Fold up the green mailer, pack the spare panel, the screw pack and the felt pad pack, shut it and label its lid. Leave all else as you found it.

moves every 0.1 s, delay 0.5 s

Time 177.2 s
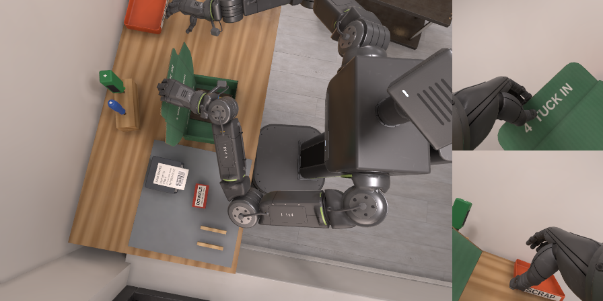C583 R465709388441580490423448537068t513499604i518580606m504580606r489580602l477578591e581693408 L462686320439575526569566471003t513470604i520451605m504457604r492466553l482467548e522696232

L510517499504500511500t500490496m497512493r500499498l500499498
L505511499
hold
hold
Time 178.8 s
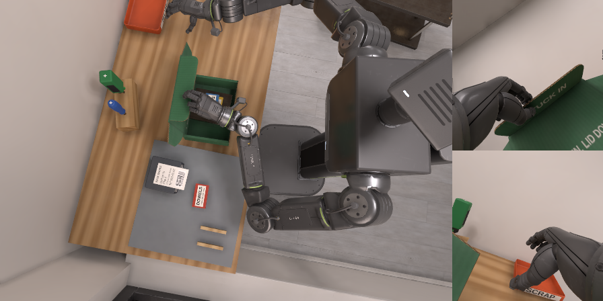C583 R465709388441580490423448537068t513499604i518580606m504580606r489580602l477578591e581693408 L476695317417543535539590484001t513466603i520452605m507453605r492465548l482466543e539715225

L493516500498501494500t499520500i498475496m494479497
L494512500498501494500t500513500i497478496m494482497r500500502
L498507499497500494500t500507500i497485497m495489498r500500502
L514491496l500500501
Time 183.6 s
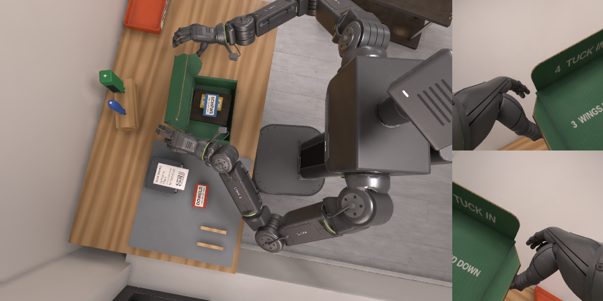C583 R473704361431570480427432512070t516497604i518580606m504580606r489580602l477578591e585699406 L462704291440570539572568489069t516503604i520421605m505421605r492466555l482467550e544714210

R500501494t501506501 L502501505
R500505495 L502504504t503494501
R498510498t502506501 L499510502
R498515499t501504501i500501500r500498500l500501500 L498515500500500500500
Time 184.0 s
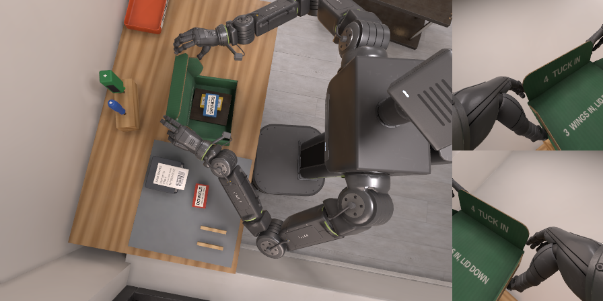C583 R474701355426560469439421492071t516496604i518580606m504580606r489580602l477578590e586699406 L465701297439560552555579474071t514504604i520421605m505421605r492466555l482467550e544713207

R505513498501497503500t500506500i500498500m500499499r500495500l500498501 L505514499500503502500t503497500
R515508496502493505500t500509501i500495501m500497500 L515509498499507505500
R522504494503491507500t501510500i500493501 L523505498499510507500t502500500
R526504492504489508500t501505501i500495501 L527504498499511508500t502502500
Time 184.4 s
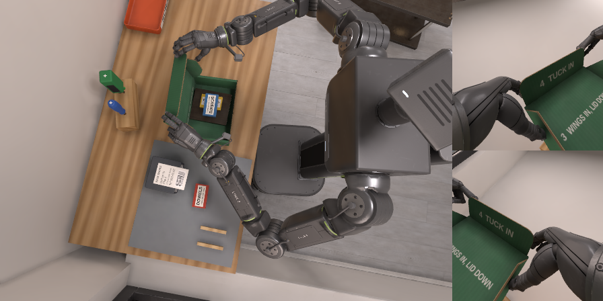C583 R474701353426558467442420488069t513498604i518580606m504580606r489580602l477579590e586700405 L466701299439558554551581471069t513503605i520420605m505421605r492466555l482467550e544713207

R526505492504488509500t502501500i500497500m500498500 L526504498499512509500t503502500
R525506492505487509500t502497500i500499500 L525506498499513510500t503502500i500503500m500502501
R523508493505486510500t503496500m500499500 L524508497499514511500t503502500
R522509494506485510500t503496500i501500500 L523509497498515512500i500503500
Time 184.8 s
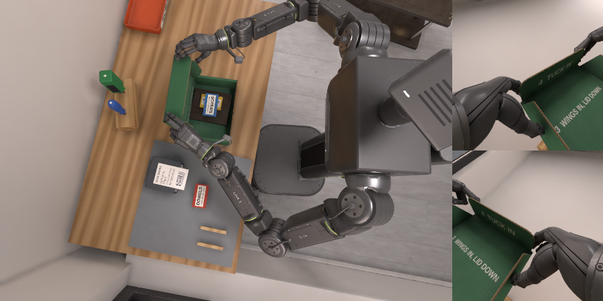C583 R475705352425556465445418486063t512505605i517581605m504580605r489577602l477578591e588703403 L467705299439556556547582469065t513497605i520418605m505420605r492466555l482467550e547715207

R522511494506484511500t503497500e508506495 L522511497498515512500i500504501m501504501
R520513493507483511500t503500500 L521513497498516513500
R519515494507483511500t503504500i500498500m500498500 L519514496498517513500m501505500
R518516495507483511500r501497501 L518516497497517513500t502498500m500502500e504501498
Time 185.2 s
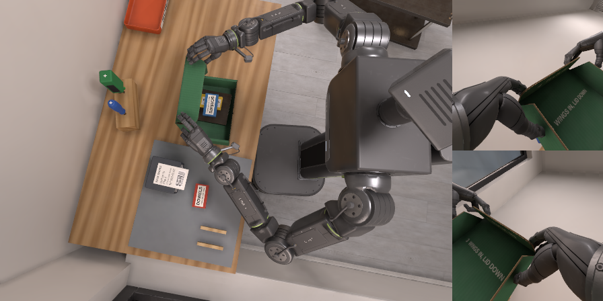C583 R484706350425550457457413475061t510506605i517580606m503580605r489576602l477577591e595705402 L476706299442550564532587462068t513500605i520419605m505419605r492466555l482467550e552715202

R518517496506485510500t503506500i500497500m500496500 L519518498497514511500t500493501i500505501m500503500e506503499
R518519495505488508500t503504500r501497501l500499500 L520520498498511509500t500491501m500504500r500500498l501499498
R519521494504492505500t503502500i500499500r500498501 L520521497498508506500t500491501
R519523494503494503500t503500500m500497500 L519522497499506504500r500500497
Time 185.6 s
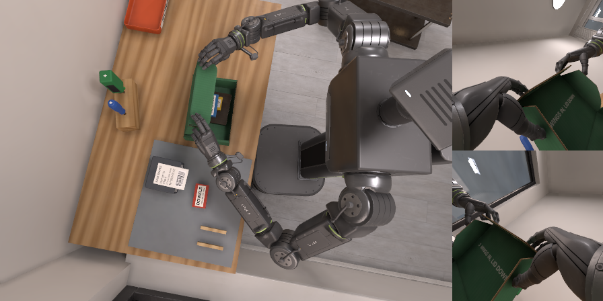C583 R492709348427543446476411462066t509502605i518580606m503580605r489578601l477577591e599707400 L485708298447542574511589456071t513502604i520420605m505418606r492466555l482467550e556715198

R518525493t503499500i500501500r500498501 L519524498499503502500l500500498
R516524494t502499500r501498501 L517524499499501501500t502497501i500503500r500500498l500500498
R511517495t501499500i500502500m500498501 L512517500r500500498
Rr501499500 Lt502498500l500500498
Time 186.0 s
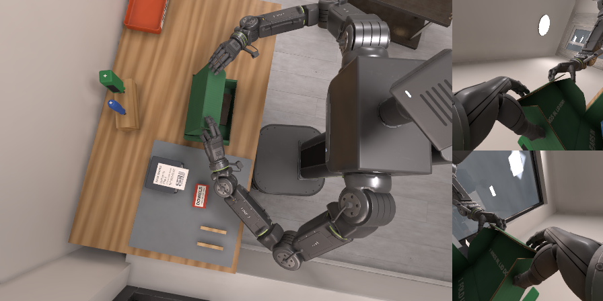C583 R500714347432537436496412453062t510504605i518578605m503580605r489580601l477576591e600708399 L492713297455537581489588454069t512500605i520421606m505417605r492466555l482467550e558716197

R502503499m500499501r501500500 Lt503499500r499499499l500499499
Rr499500500 Lt503498500
R500501499t502500501 Lt503499500i500499500m500502501
L500500499499499499500t502501500m499501501l500500501
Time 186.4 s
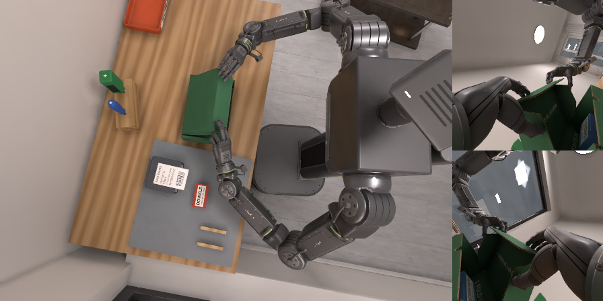C583 R506721345434536434502413451064t511502604i518578605m503579604r489581602l477576591e603710397 L499721296458535583483587454062t511496605i520423606m505419605r492467552l482467547e563718197

L500494489497497496500r500500501l500501501
Rt502502500r501500500 L500487480495494493500t501502500r500500502l500501502
Rt502507500i500498500 L500484480492491489500m500501500
Rt502509500i500496500m500496500 L500485486490490487500t500498500i500499500m501501500
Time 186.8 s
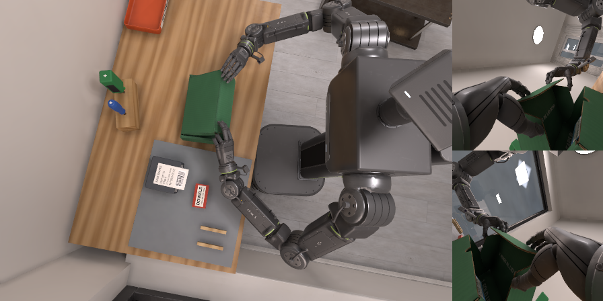C583 R508723345434536434502413451067t510501604i518580605m503580605r489582602l477576591e605710397 L501723296458536583482587454062t512497605i520424606m506419605r491466550l482466545e565719197

L500487492489489486500t500502500i500497500r500500503l501501502
Rm500494500r500499500l500499501 L500488494489489485500r500501503l501501502
Rt500502500 L500488496489488485500r500500502
Rt500500501i500499500m501495500 L499488496489488485500r500500501l500500501
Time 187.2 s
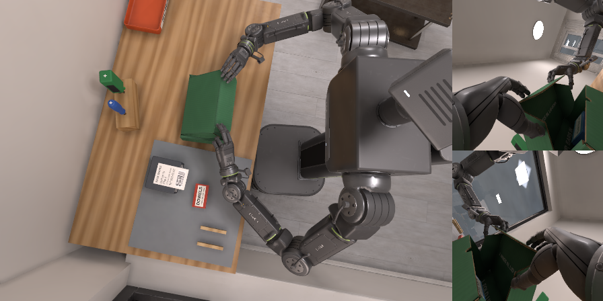C583 R508723345435536434502413451067t511500605i518580605m503581605r489583602l477576591e605710397 L500721292457541580489586450065t513499605i520423606m505420606r491466552l482466547e565716193

Rt500499500m501496500 L498489496488488486500
Rt500499500r500499500 L498490496488488486500
Ri500500501m500497500 L498491498488488485500
Rt500499500 L499491499488489485500
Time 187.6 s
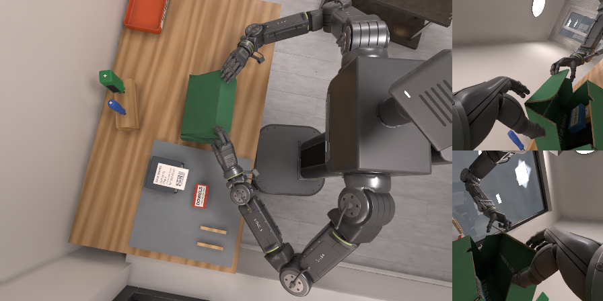C583 R508723344435536434502413451061t511505605i518578605m503581605r489582602l477576591e605710397 L500717289456559567512578439067t513500605i520421606m506420606r491467555l482467549e560704183

L499491502488489485500
Rt501499500 L499491505488489485500
Ri500500499 L499493512487489485500
L499494519487489485500e462480534
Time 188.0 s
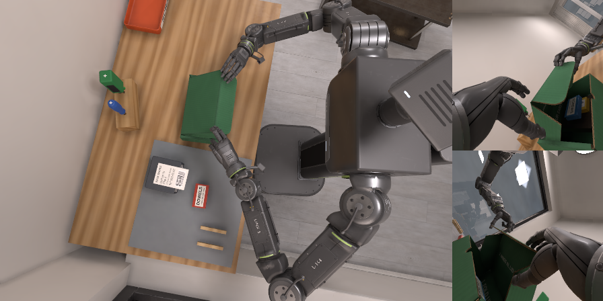C583 R508723344435536434502413451063t511504605i518578605m504580605r489582602l477575592e605710397 L499713287459575551535565432068t513501605i520420606m506420606r491466555l482467550e549688178

L499496528488489485500
L498497535488489485500
Rt501500500 L499498539488489485500
L499498541488489485500e467486563
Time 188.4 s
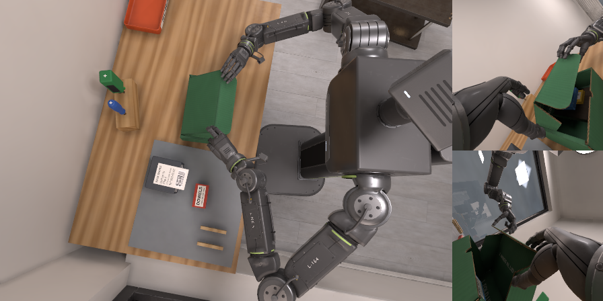C583 R508723344435536434502413451064t511502605i518579606m504580605r489582602l477575592e605710397 L499711288469588534555547431068t513501605i520420606m506420606r491466555l482467550e539677181

L500499541488489485500e472476566
R501500501 L500502540488490486500e478469564
R504497510 L501515533491492490500e486473555
R508493520t501500500e508492507 L503528523495494495500e492483540
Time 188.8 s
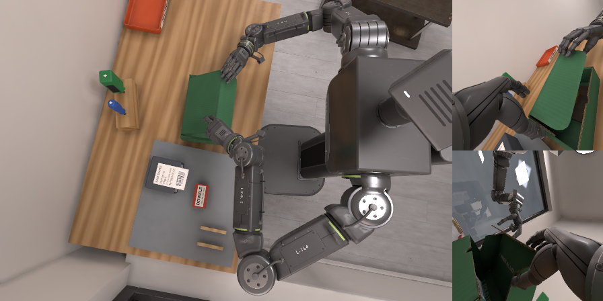C583 R508723344435536434502413451065t511502605i518579605m504580605r489582602l477575592e605710397 L499710296481596519569527433068t513501605i520420606m506420606r491466555l482467550e525672196

R512490526t502500500 L504527511499496499500e497495523
R513490526t501497500i500501500m499500500r500499500l499506498 L505517503501498502500e499501509
R509492517 L505508499502499503500
R504496508r500499500 L505506499503500504500t501497500
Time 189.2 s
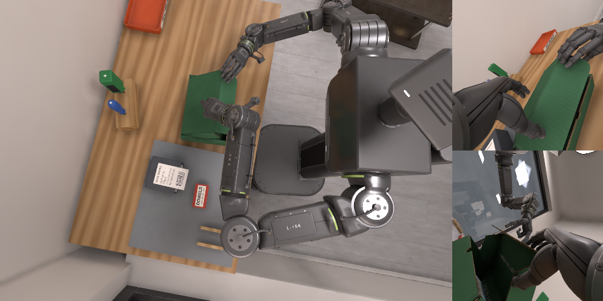C583 R508723345435536434501413451066t511502604i518579605m504581605r489582602l477575592e605710397 L498711312500600501582500442068t513501605i520420606m506420606r491466555l482467550e514664219

L504506499503500504500
L504507498503501503500
L505506498503500503500t501496500i501501499
L505505498503500504500i501502499
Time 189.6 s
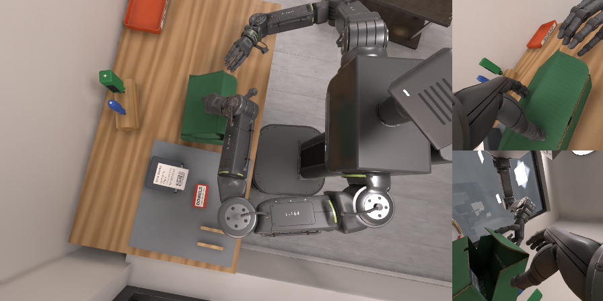C583 R511721353435537434501413451064t512501604i518579605m504578605r489581602l477576591e608706400 L499719316503600499584497446070t512503605i520420606m506420606r491466555l482467550e512660229

L504504499t501496500
Lt501496501
hold
L501500499t501496501i500503501
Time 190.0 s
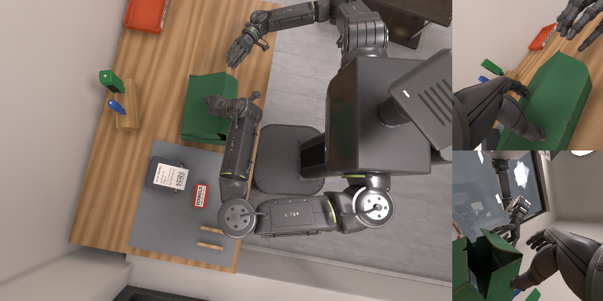C583 R512720355435537434501413451068t512499604i518580605m503579605r489581602l476581590e609705400 L501721316498600502584503446070t512503604i520419606m506420606r491466555l482467550e512662228

hold
hold
hold
Li500503501
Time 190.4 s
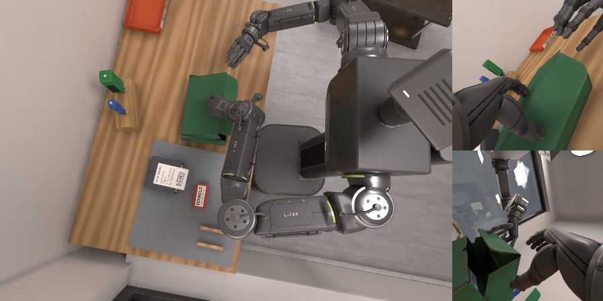C583 R512720355435537434501413451068t512499604i518580605m503579605r489581602l476581590e609705400 L502722316495600504584506447069t512502604i520419604m506420606r491466555l482467550e513664228

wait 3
L501500499i500504500
R501499498
hold
Li501504501
hold
hold
R491498501505498495500
R480496503510496490500
R473495505513494486500 Lt499497500
R471495505514494485500
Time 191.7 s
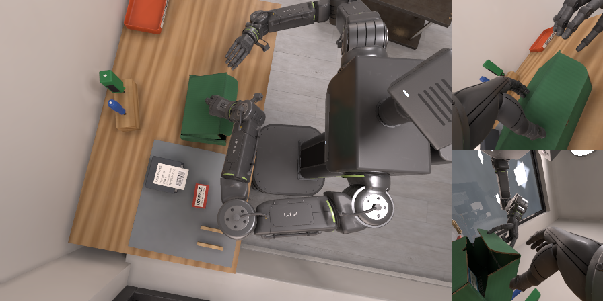C583 R512720355435537434501413451068t512499604i518580605m503579605r489581602l476581590e609705400 L502722316495600504584507447068t513501604i520420605m506420606r491466555l482467550e513664228

R471495505514495484500 Li500504500
R472495505515495485500
R472495506515495485500
R471495505515495485500
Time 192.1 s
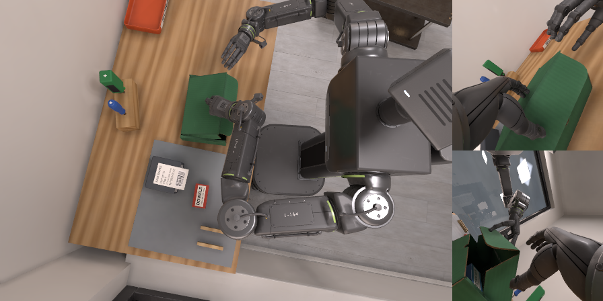C583 R508720356440546435496417445068t512499604i518580605m503579605r489580602l476581590e605702403 L502722316495600504584507447068t513501605i520420605m506420606r491466555l482467550e513664228

R470496502514495485500
R469497496514495485500
R466502483514495486500 Lt499497501
R464506469514495487500
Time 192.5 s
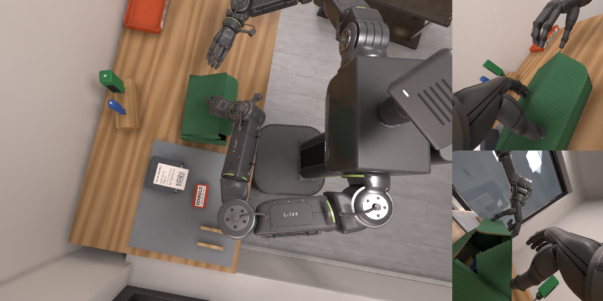C583 R498719358455567441487429431068t512499604i518580605m503579605r489580602l476581590e591693410 L502722316495600504584507447068t513501604i520421605m506420606r491466555l482467550e513664228

R463510458513496488500 Li500503501
R464512451511496489500
R465514448511496489500
R465516447510496490500 Lt499497500
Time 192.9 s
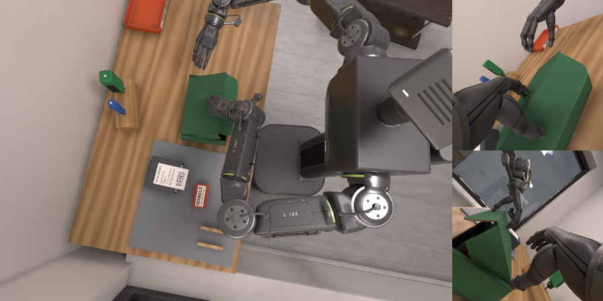C583 R487719358474583451480446419068t512499604i518580605m503579605r489580602l476581590e576689409 L502722316495600504584507447068t513501604i520421605m506420606r491466555l482467550e513664228

R468521449510497491500
R473529454509497492500
R486541468506498495500
R498549482 Li499503500
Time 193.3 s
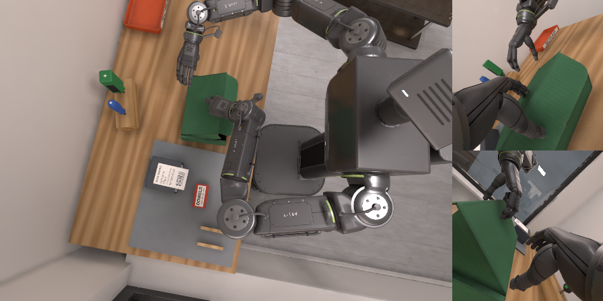C583 R476723347488592462478460411068t512499604i518580605m503579605r489580602l476581590e556690399 L502722316495600504584507447068t513501605i520420605m506420606r491466555l482467550e513664228

R507538493 Lt499498500
R510520497
R508505499
R505500498500500500500
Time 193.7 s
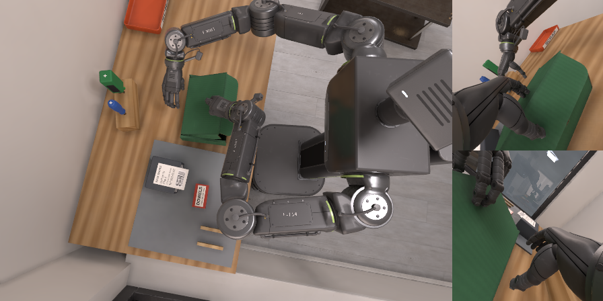C583 R463733328503597474478476405068t512499604i518580605m503579605r489580602l476581590e538689381 L502722316495600504584507447067t513501605i520421606m506420606r491466555l482467550e513664228

Lt499498500i500503501
hold
Rt501501500 Li501503501
Li501501500m500502499
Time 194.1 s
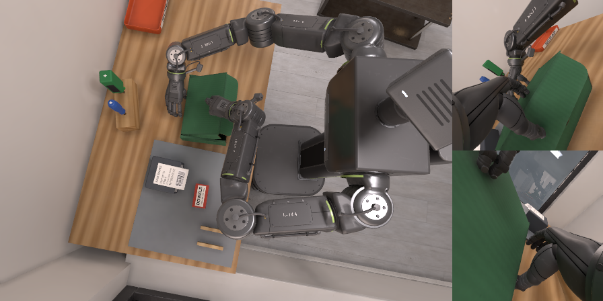C583 R464745325504597476478477405068t512499604i518580605m503579605r489580602l476581590e536693374 L502722316495600504584507447068t513501605i519421605m506420606r491466555l482467550e513664228

L502500498502500504500t500499500i500499499m500504499
L502501497505500508500i500499500m500505500
Rt502500500 L502503496507500511500m500505500
L502506496508501512500i500499500m500505500
L502509496508501513500t499490501i500505501
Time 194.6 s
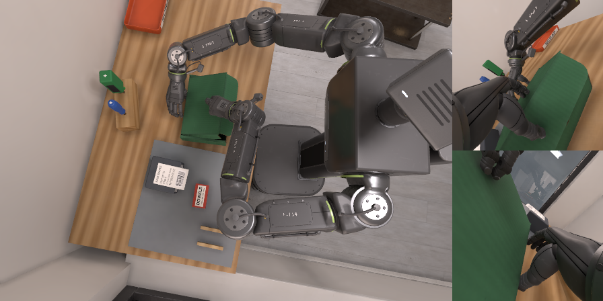C583 R465745325504597476478477405068t512498604i518580605m503579605r489580602l476581590e537694375 L502722316495600504584507447068t513501604i520421606m506420606r491466555l482467550e513664228

L501509496509500514500t499490501i500505500r500500499l500500499
L501510496509500514500t499490500i500505500
L501510497508500512500t499492500i500503500m500501500r500500498l500499498e505518493
L500510498506500508500t499493500i500503500m500502500
